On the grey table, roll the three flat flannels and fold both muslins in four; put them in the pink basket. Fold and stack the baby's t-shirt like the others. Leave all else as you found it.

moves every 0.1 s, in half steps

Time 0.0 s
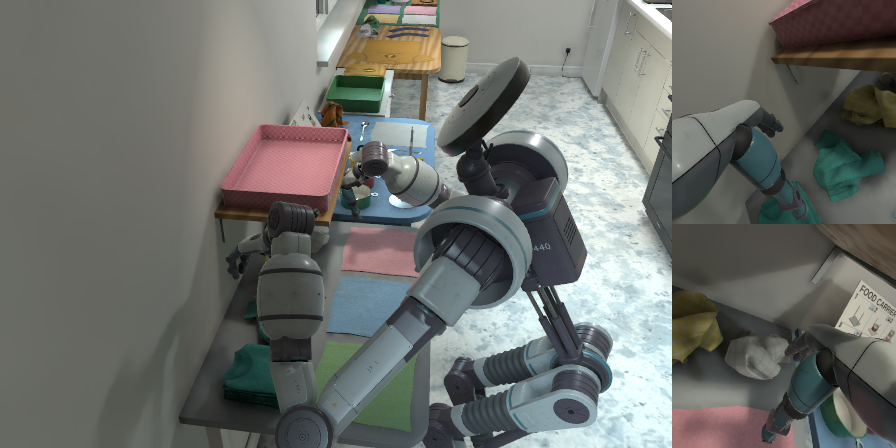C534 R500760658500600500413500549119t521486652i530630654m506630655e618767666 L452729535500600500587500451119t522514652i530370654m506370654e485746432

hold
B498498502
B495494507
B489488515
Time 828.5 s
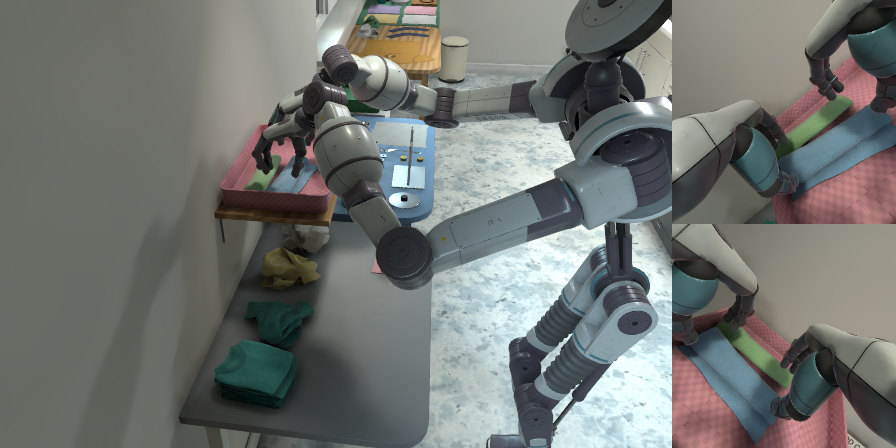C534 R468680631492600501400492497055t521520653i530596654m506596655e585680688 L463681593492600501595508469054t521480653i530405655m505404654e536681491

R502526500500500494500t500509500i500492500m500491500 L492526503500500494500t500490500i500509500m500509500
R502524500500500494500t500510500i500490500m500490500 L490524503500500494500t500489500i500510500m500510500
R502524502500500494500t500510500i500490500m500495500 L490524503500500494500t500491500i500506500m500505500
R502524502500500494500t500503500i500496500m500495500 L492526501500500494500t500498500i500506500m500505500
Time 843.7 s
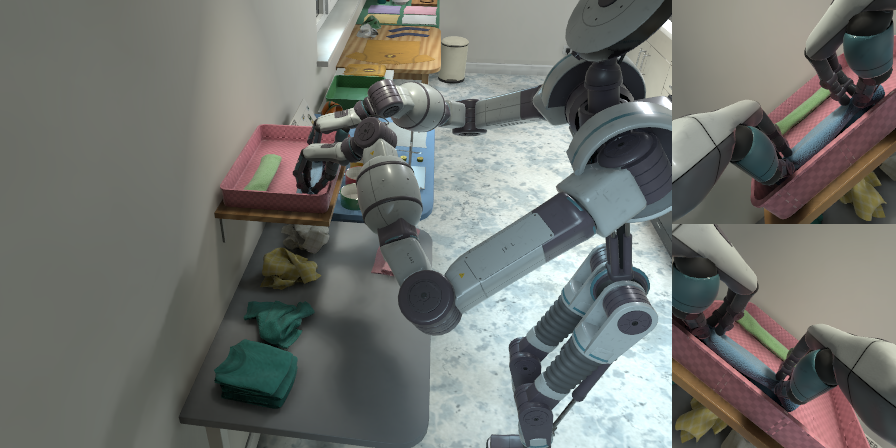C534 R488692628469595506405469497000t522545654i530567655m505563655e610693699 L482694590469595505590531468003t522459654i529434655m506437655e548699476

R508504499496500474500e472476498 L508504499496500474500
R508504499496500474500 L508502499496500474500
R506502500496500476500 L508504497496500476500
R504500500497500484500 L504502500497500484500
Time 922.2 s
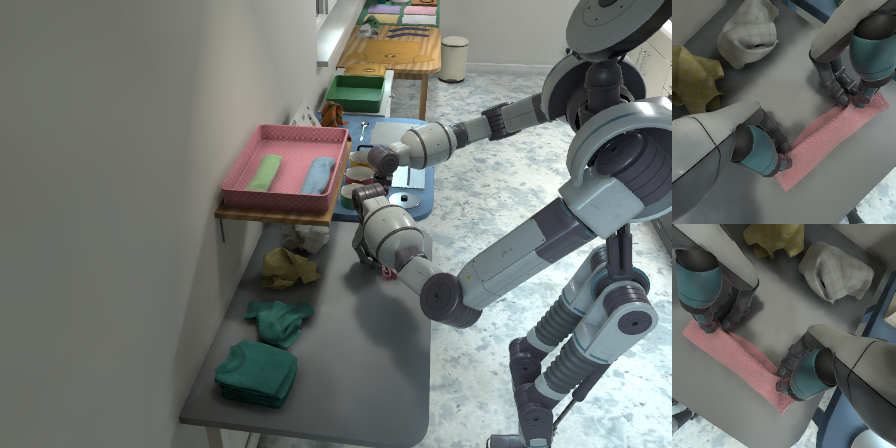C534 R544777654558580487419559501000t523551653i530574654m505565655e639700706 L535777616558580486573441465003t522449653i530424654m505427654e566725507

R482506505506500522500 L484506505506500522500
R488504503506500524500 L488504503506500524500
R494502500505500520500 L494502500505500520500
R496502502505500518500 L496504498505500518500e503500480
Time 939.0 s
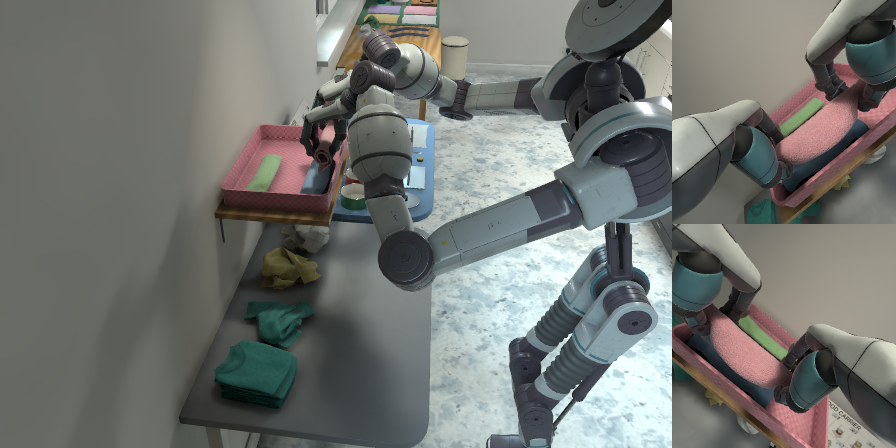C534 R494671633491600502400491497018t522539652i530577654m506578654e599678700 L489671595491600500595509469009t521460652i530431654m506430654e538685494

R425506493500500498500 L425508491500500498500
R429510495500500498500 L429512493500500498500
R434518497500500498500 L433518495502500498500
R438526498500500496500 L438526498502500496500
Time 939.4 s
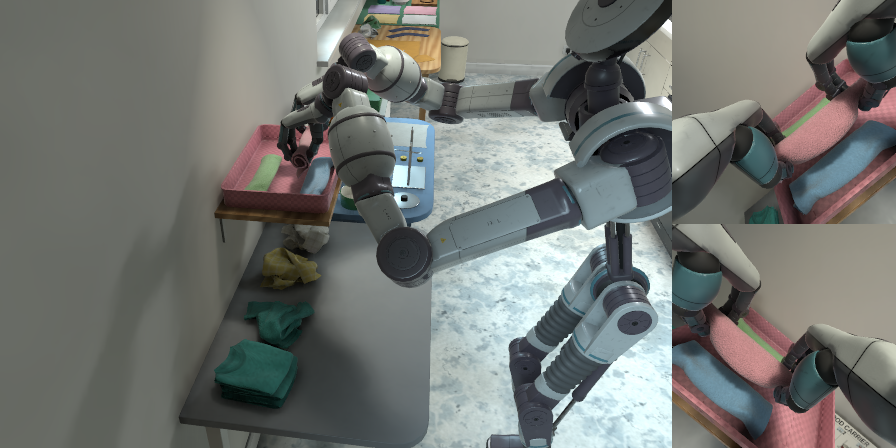C534 R480673632494600501400494497018t522539652i530577654m506578654e590678693 L475673593494600500595506469009t521460652i530431654m506430654e537683494

R444534500500500496500 L444534500500500496500
R448540502500500496500 L448540502500500496500i500503500e498498504
R450544503500500496500 L450544501500500496500
R452542503500500494500 L452544501500500494500t500496499m500501499
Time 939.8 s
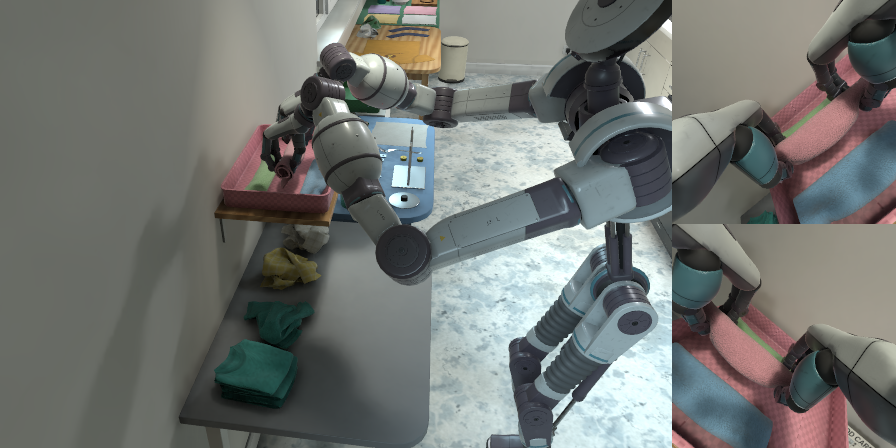C534 R470682632499600501400499497018t522539652i530576654m506578654e584679687 L464681593498600499595501469009t522460652i530431654m506430654e536683495

R466530502 L466534502i500503499m500502499
R484514501
hold
R504498500
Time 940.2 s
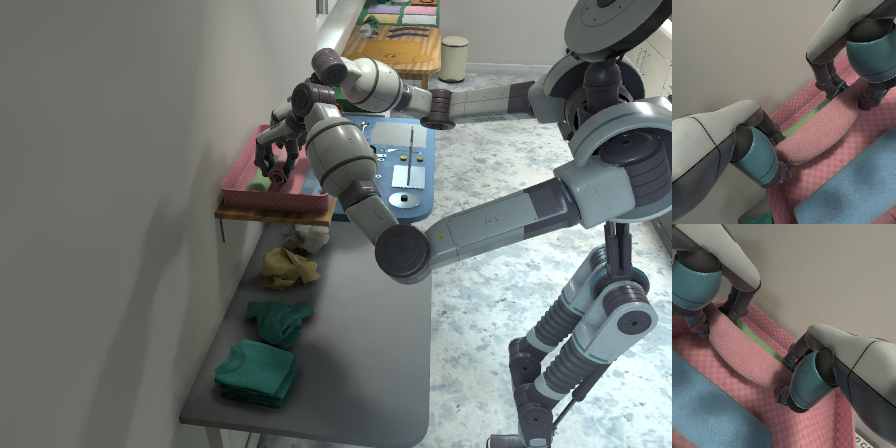C534 R466684632500600501400500497018t522539652i530576654m506578654e582679685 L461684594500600499595500469008t521460652i530432654m505431654e536683497

hold
hold
L498504500
R496502500 L496504500
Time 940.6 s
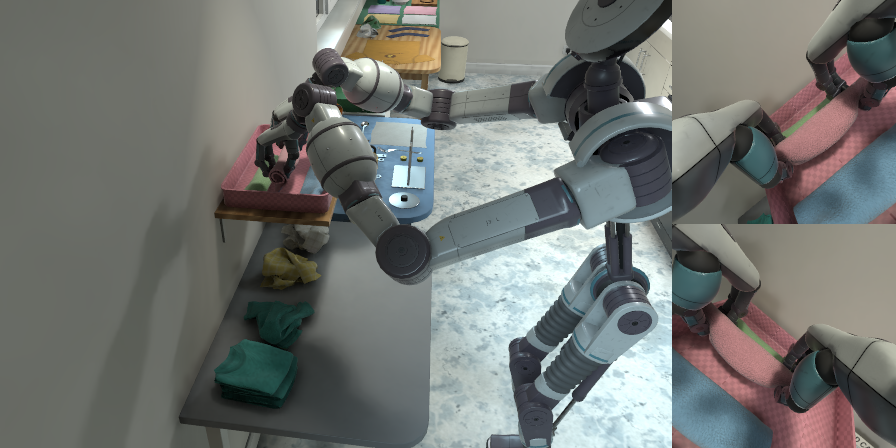C534 R466685632500600501400500497018t522539652i530576654m506578654e582680685 L461685594500600499595500469008t521460652i530432654m505431654e537683497

hold
hold
hold
R500510500 L500510500
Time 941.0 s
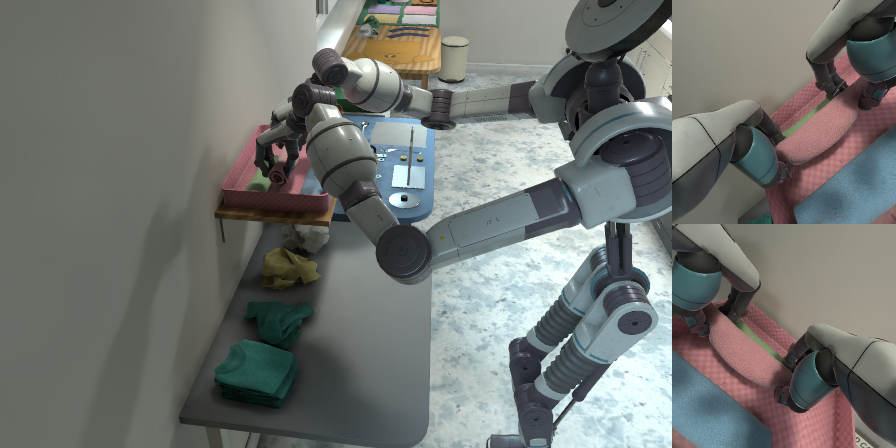C534 R466685632500600501400500497018t522539652i530576654m506578654e582680685 L461685594499600499595500469008t521460652i530432654m505431654e537683497

R498520500e506504504 L500522500
R498528500e508506503 L498530500
R498526502 L498526500
R500526502 L498524500
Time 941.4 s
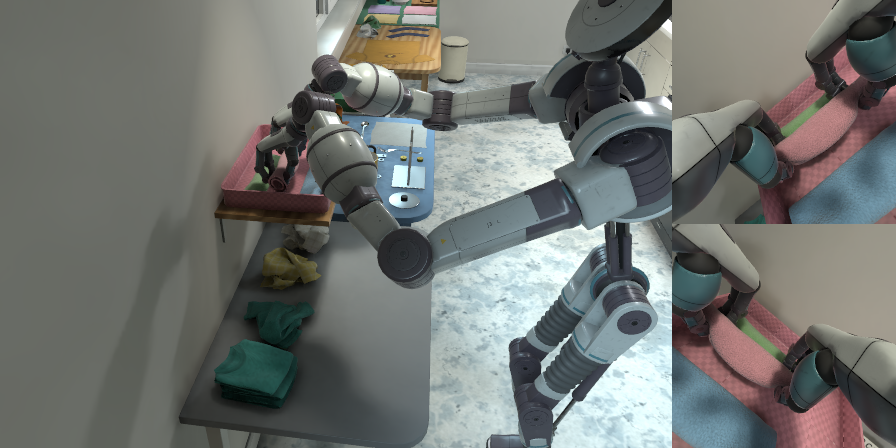C534 R466690632500600501400500497018t522539652i530576654m506578654e583681685 L460690594499600499595500469008t521460652i530432654m505431654e538686496

R500528502 L500526500
R502522500 L502522500
R502516500 L504518500
R504516500 L504516500
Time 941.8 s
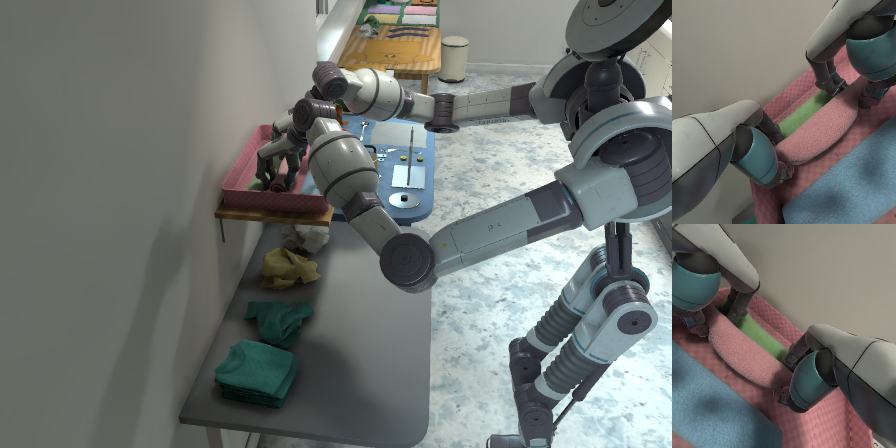C534 R466694632500600501400500497018t522539652i530576654m506578654e585683685 L461694594499600499595500469008t521460652i530432654m505431654e539688495

R506516500 L504516500
R506514500 L506512500
R504510500 L506512500
R504510500 L506510500
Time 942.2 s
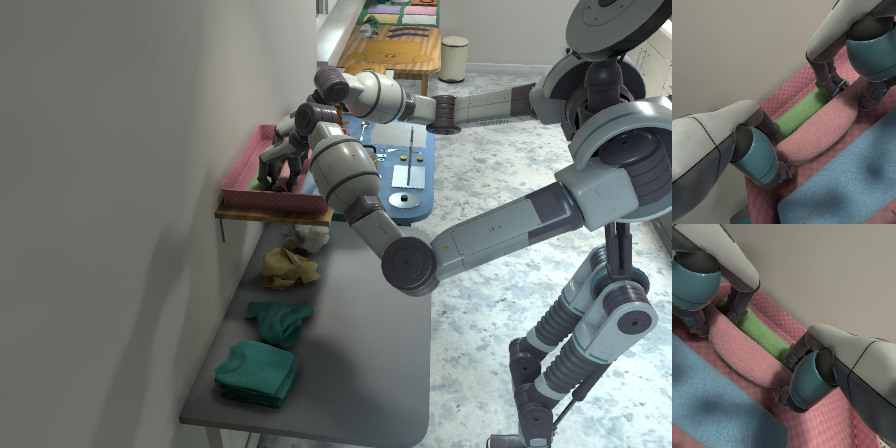C534 R467697632500600501400500497018t522539652i530576654m506578654e586685686 L462697594499600499595500469008t521460652i530432654m505431654e540690495

R504510500 L504510500
hold
R502502502 L500502500
hold
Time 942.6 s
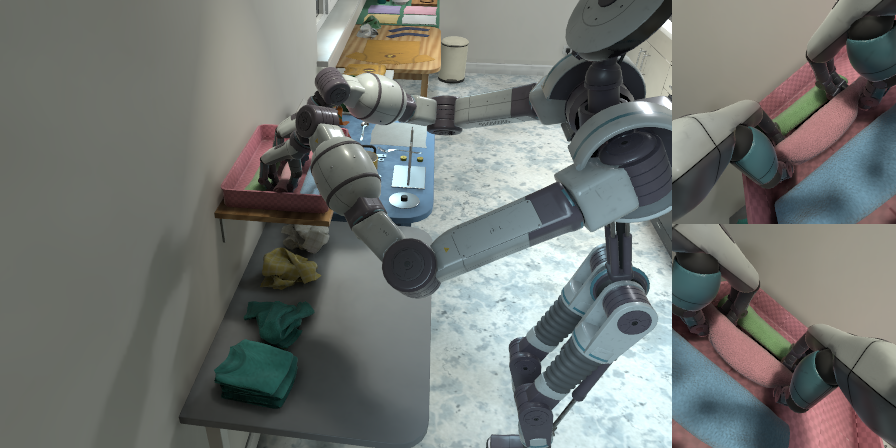C534 R468698632500600501400500497018t522539652i530576654m506578654e587685686 L462698594499600499595500469008t521460652i530432654m505431654e541691494

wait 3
L500498500
L502496500
R502498500
hold
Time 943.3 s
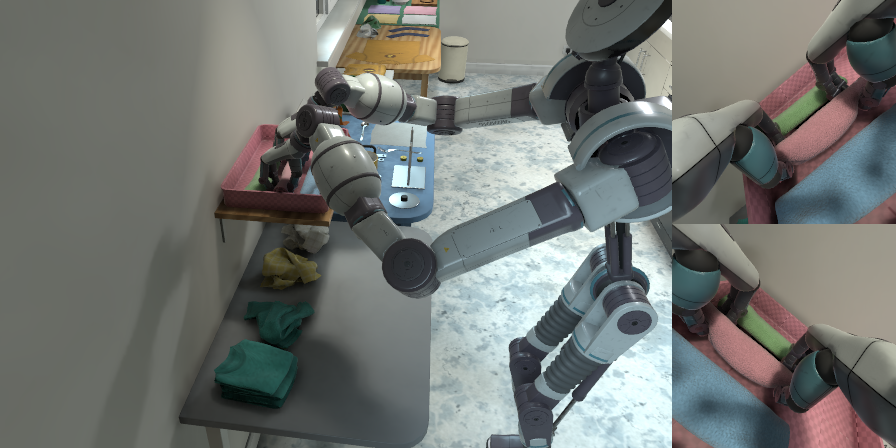C534 R468698632500600501400500497018t522539652i530576654m506578654e587685686 L462698594499600499595500469008t521460652i530432654m505431654e541691494

hold
hold
Rt499502500i499500500m500501500 Lt500498500i500500499m500499501
Rt499494500i500507500m500507500 Lt500506501i500490501m500490502
Rt499487501i500514501m500513501 Lt500514501i500480501m500481501
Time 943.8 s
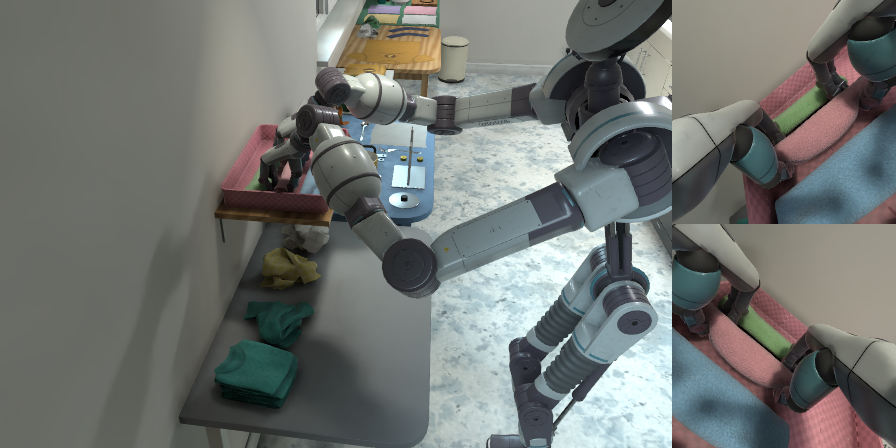C534 R468698632500600501400500497022t522537653i530579654m506580654e587685686 L462698594500600499595500469013t521461653i530428654m505428655e541691494

Rt499485500i500514500m500513500 Lt500516500i500480500m501485499
Rt500490500 Lt500511500i500486500m500486499
Rt500495500i500504500 Lm500492500
hold
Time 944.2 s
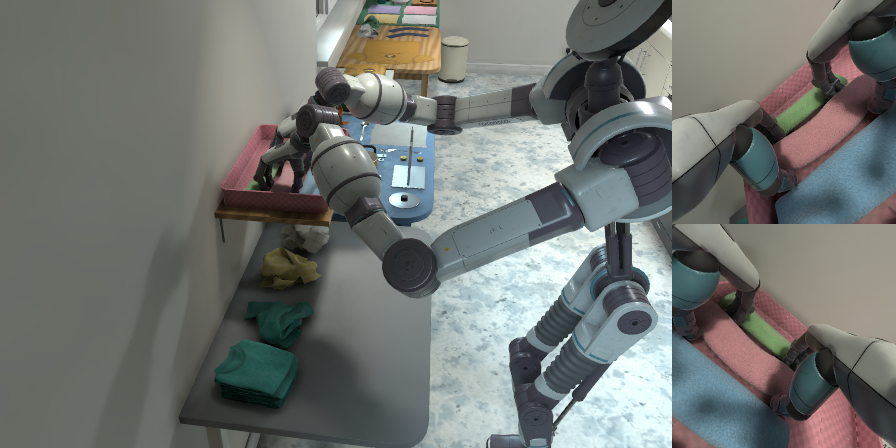C534 R468698632500600501400500497049t521523653i530593654m506593654e587685686 L462698594499600499595500469048t521477653i530408655m506408654e541691494

hold
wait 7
L500498500
hold
R500498500
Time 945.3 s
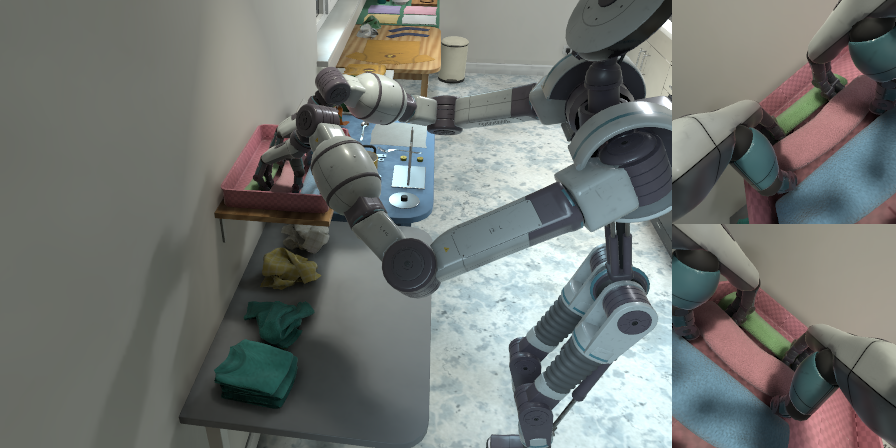C534 R468698632500600501400500497050t521522653i530593655m506593654e587685686 L462697594499600499595500469050t521477653i530407655m506407654e540691494

hold
hold
Rt500497500i500503500m500503500 Lt500503500i500497500m500497500
R500498500 L500498500
